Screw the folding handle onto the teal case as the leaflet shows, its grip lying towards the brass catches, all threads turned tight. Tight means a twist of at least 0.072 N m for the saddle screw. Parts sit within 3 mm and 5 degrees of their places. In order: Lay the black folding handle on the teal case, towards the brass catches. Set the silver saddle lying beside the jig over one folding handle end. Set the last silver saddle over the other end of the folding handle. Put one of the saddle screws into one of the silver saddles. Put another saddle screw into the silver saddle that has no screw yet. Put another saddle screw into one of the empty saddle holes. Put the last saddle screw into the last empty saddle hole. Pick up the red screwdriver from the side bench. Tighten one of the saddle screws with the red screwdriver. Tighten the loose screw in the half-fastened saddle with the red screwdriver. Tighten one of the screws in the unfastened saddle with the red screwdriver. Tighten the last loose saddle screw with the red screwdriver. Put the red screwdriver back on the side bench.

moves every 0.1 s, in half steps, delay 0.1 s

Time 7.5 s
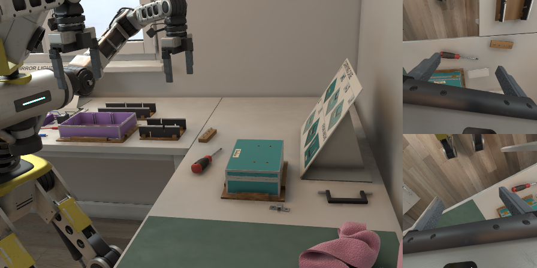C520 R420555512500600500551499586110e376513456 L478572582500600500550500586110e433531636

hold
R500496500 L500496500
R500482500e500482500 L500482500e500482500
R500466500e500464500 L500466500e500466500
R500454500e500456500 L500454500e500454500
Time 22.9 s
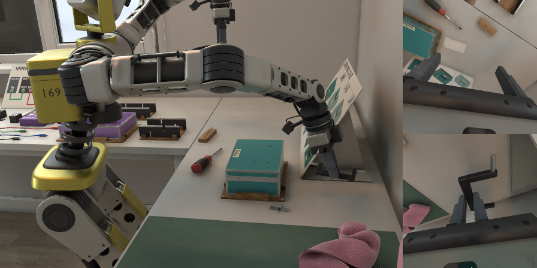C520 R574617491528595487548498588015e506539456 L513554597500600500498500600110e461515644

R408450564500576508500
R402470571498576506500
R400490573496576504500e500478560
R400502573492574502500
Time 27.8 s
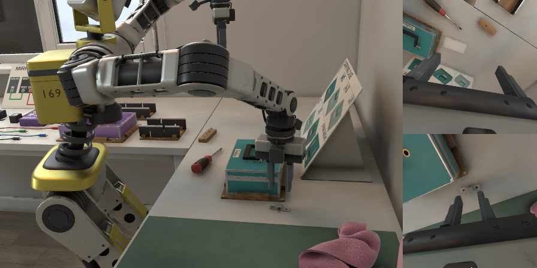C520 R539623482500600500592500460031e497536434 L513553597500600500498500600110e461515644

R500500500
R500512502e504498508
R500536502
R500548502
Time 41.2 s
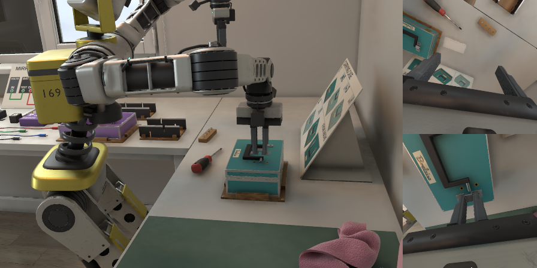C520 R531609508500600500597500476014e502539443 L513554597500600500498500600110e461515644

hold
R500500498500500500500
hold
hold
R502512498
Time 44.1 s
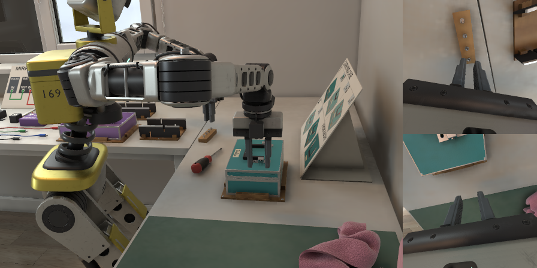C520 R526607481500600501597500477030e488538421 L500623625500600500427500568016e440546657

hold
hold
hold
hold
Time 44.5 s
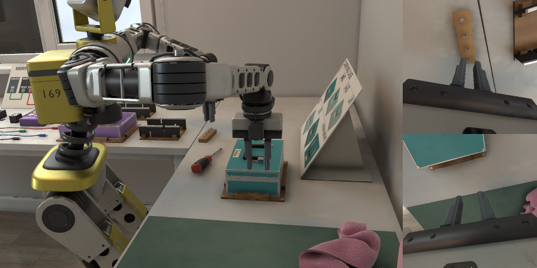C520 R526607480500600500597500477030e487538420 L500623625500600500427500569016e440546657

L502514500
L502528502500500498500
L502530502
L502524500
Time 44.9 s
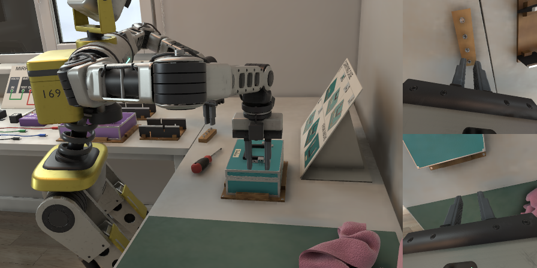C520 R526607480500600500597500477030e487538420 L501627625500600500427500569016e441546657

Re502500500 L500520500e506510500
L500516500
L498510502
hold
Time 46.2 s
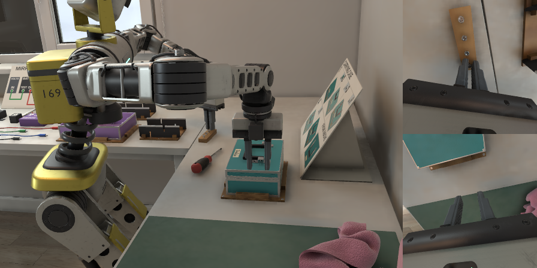C520 R526607480500600500597500477030e487538420 L501631625500600500427500569008e442547656

hold
hold
L498482500
L500464496
L509452476500508500500
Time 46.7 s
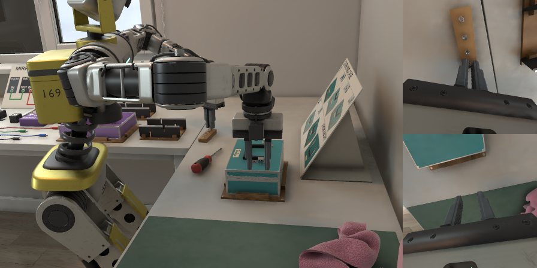C520 R526607480500600500597500477030e487538420 L501630625500600500427500569008e442547656

L519448451500520500500
L530440427500530500500
L536438409500534502500
L539444397500538502500
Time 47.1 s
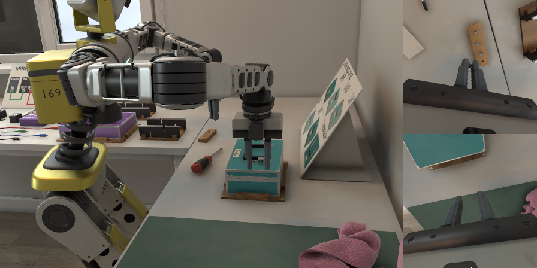C520 R526607480500600500597500477030e487538420 L505617613501600500439500579008e447545655

L539454393500540500500e601468457
L541468391500540500500
L543478387500540500500
L543490385498540500500
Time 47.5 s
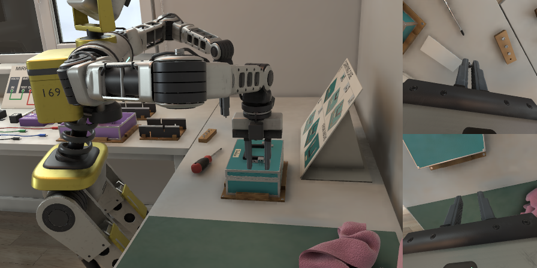C520 R526607480500600500597500477030e487538420 L514608590500600501465499594008e468539647

L545496385498540500500e590488420
R500500500 L545500385498538500500e584490410
L545500383500538500500e576498404
L543500383500538500500e567506398
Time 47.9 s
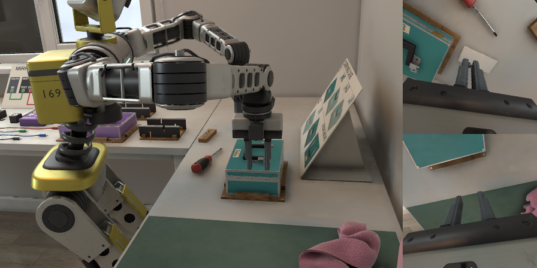C520 R526607480500600500597500477030e487538420 L524607564500600500494500600008e488536629

L543500389498536498500e555508399
L538500405498530498500e540506411
L528500427498524498500
L515500460500514500500
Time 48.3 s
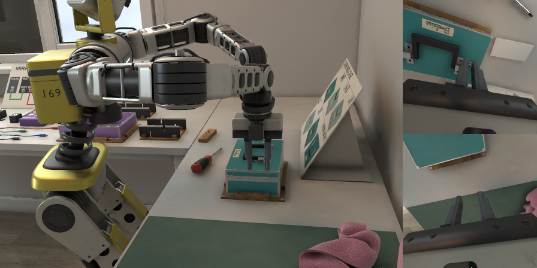C520 R526607480500600500597500477030e487538420 L532607542500600500519500598008e501537608

hold
L502500500
L502500502498500498500
hold
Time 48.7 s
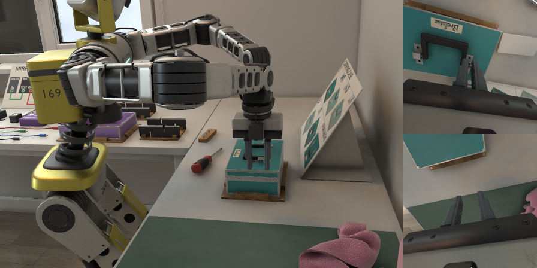C520 R526607480500600500597500477030e487538420 L533607539500600500523500597008e502538602

hold
L500516500500500500497
L498528500502498500500
L498526500
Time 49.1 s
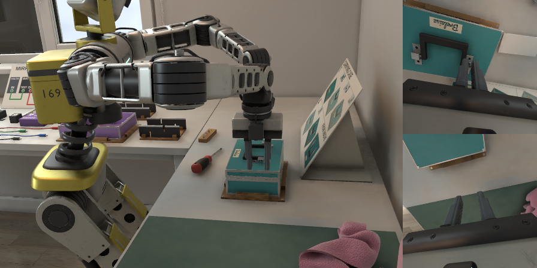C520 R526607480500600500597500477030e487538420 L533609539500600500523500597008e502539603

L500516500500500500500
L500514500
L500512500
hold
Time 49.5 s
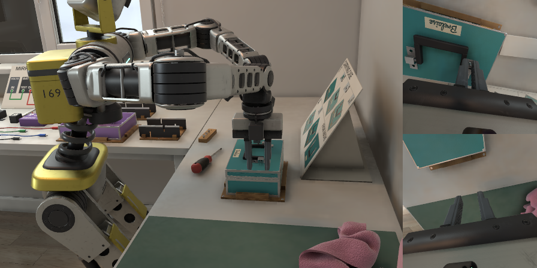C520 R526607480500600500597500477030e487538420 L533613539500600500523500597008e503541602

hold
hold
R501500480 L502500500
R501500460
R502500442
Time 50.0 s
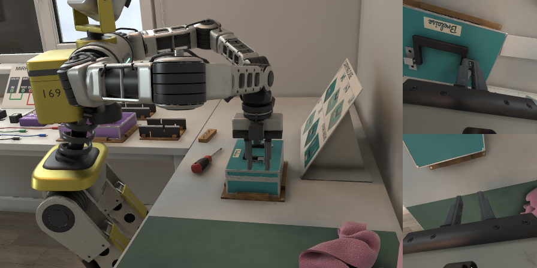C520 R526607478500600500597500477030e486538419 L533613539500600500523500597008e503542602

R502500436 L500500500500500500505
R502500440
R501498452 L500498500
R501498474 L500486500
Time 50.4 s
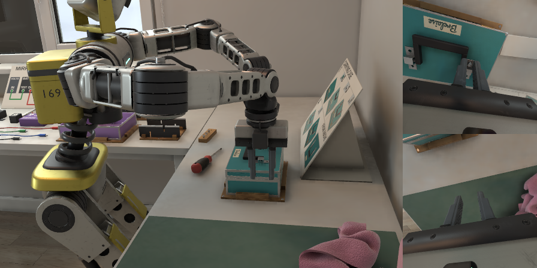C520 R527607465500600501597500477030e479539413 L533613539500600500523500597013e503542602

R500500492 L498474504500498500503
L485476528500494500500
L465486557500488500500e478480561
L450496583500484500500e464482585
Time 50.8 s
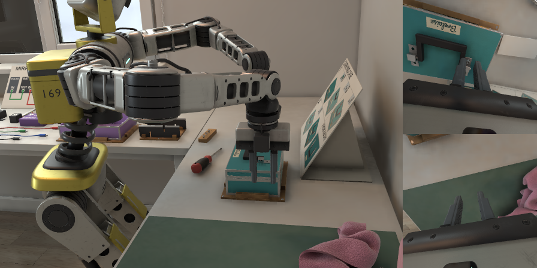C520 R527607462500600500597500477030e477540411 L532609541500600500521500598016e502540605

L443500598500480500500e451490599
L439500606500478500500e439496602
L439500606500478502500e429498598
L437502606500478502500e418500592
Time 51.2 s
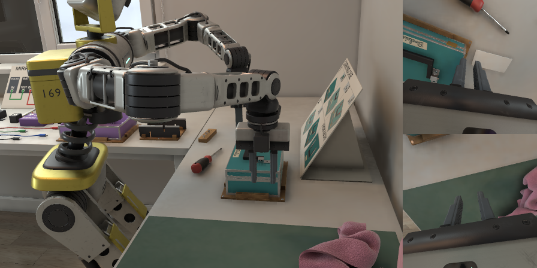C520 R527607462500600500597500477030e477540411 L520609561501600500507500600016e491537625

L437506606500478500500
L439518606502476500500
L441530604502476502500
L443542598500478502500
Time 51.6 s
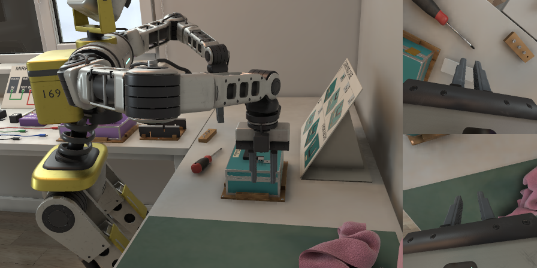C520 R526607462500600500597500477030e477540411 L507611584501600500490501599016e471539645

L444550589500480502500
L454550575502482502500
L465540557502486500500
L481522533
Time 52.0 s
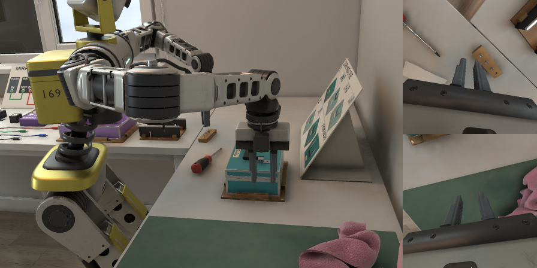C520 R526607462500600500597500477030e477540411 L496619601500600499476501597016e449545655

L494506510500498500500
L500500502
hold
L500502500
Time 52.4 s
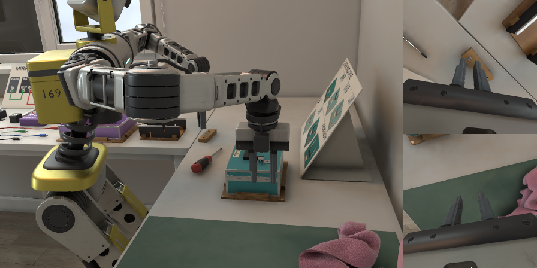C520 R527607462500600500597500477030e477540411 L493623607500600500471500596016e444547656

L502516500
L502528500
L500528500
L498522500502500500500
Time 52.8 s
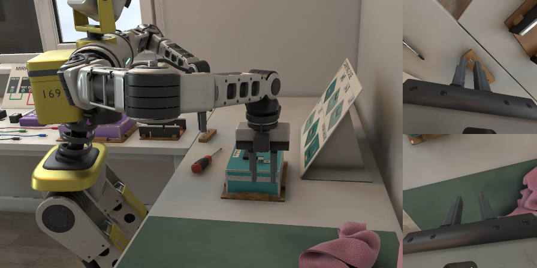C520 R527607462500600500597500477030e477540411 L493627607500600500471500596016e446547656

L498520500
L500518500
hold
hold
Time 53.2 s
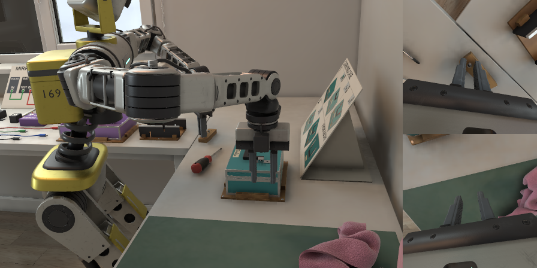C520 R527607462500600500597500477030e477540411 L493631607500600501471499596016e448548655

L500500500
L500500500500498500497
hold
L500500500500500500497
hold
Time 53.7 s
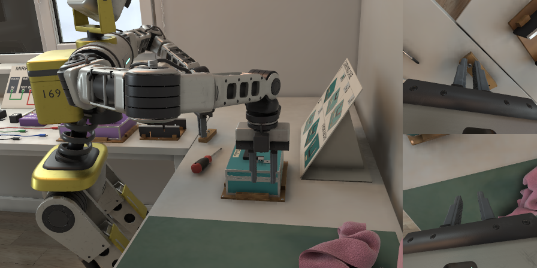C520 R527607462500600500597500477030e477540411 L493631607500600501470499596013e448548655

L500500500500500500497
hold
hold
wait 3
L500482500
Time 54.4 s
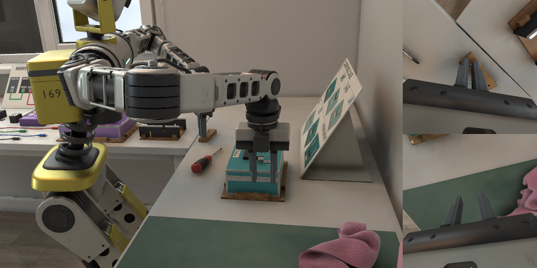C520 R527607462500600500597500477030e477540411 L493631607500600501471499596008e448548655

L502464496
L507450478500504500500e514484498
L517444454500510500500e538478489
L526436429500514500500e568470480
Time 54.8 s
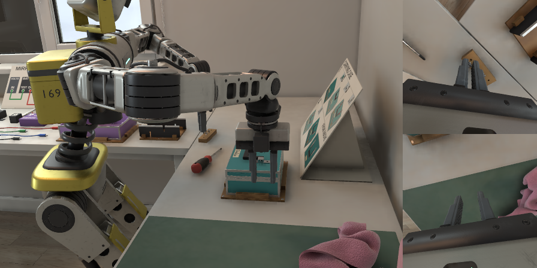C520 R526607462500600500597500477030e477540411 L494625605500600501472499596008e447546655

L532432413500516502500
L534432405500516502500
L535440399498516500500
L537454395498518500500
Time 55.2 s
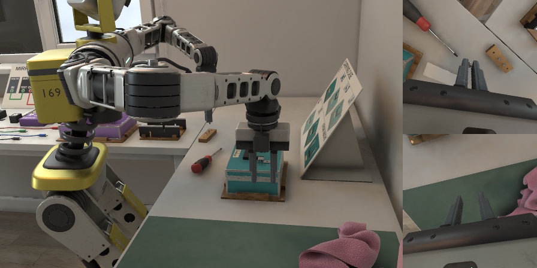C520 R527607462500600500597500477030e477539411 L500610588500600501483499598008e465540649

L539466389500518500500e598468417
L539480385500518500500e592474408
L541490385498516500500e581486400
L541498385498518500500e571496396
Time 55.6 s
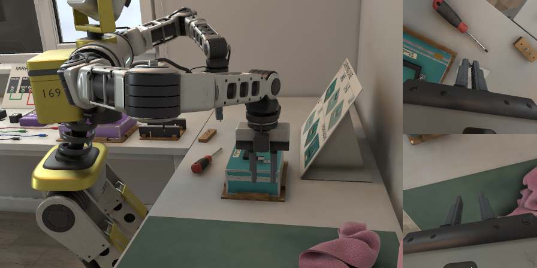C520 R527607462500600500597500477030e477540411 L508602564500600501496499600008e486533631

L541502385498518498500e561504392
L541508385498518498500e551512391
L541512385498516498500e541514389
L541516387500516500500e531518387
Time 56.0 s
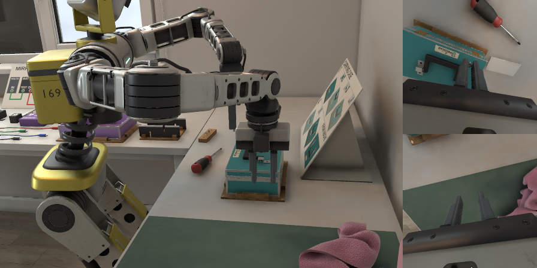C520 R527607462500600500597500477030e477540411 L517603539500600500509500600008e500533608

L539516391500516498500e521522387
L534516405498514498500e511522402
L528514427498512498500
L517510462
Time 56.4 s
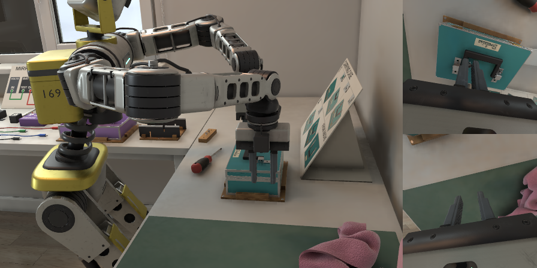C520 R527607462500600500597500477030e477540411 L524606516499600500520500598008e505538584

L508504488
hold
hold
hold
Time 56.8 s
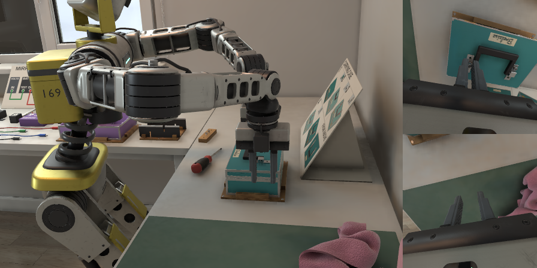C520 R527607462500600500597500477030e477540411 L526607510500600500523500597008e505539578

hold
L500516502500500500497
L500530504
L500528504
L500518502
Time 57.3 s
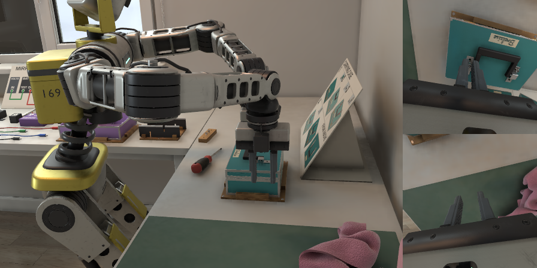C520 R527607462500600500597500477030e477540411 L526610511500600500523500597008e505541578

L500514500
L500512500
hold
L500502500
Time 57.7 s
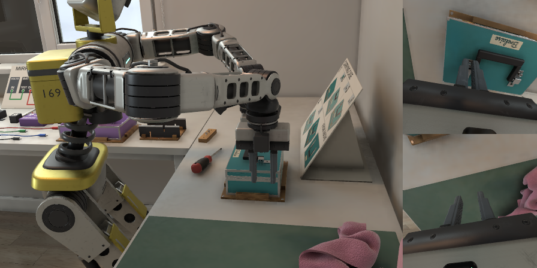C520 R527607462500600500597500477030e477540411 L526613511500600500523500597008e505543578

hold
hold
L500500498
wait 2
L500500498500500500505
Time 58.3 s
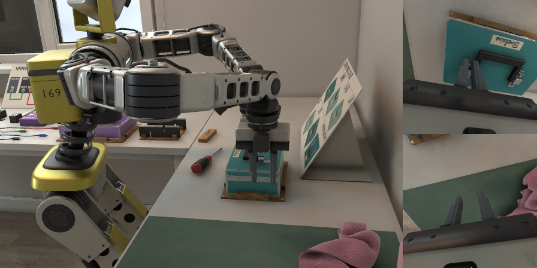C520 R527607462500600500597500477030e477540411 L526614511500600500523500597008e505543578

hold
hold
hold
L500498500
L500486500
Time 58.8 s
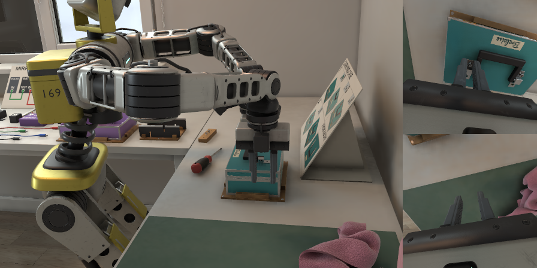C520 R527607462500600500597500477030e477540411 L526614510500600500523500597013e505543578

L500474506500500500503
L493472530500496500500
L486478560500492500500e498474564
L480482589500488500500e492472590
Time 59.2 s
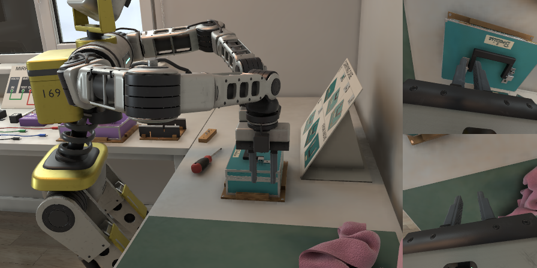C520 R527607462500600500597500477030e477540411 L525609515500600500521500598016e505541581

L475484605500486502500e485478604
L473486611500486502500e475480611
L471488613500486502500
L471492615502486500500
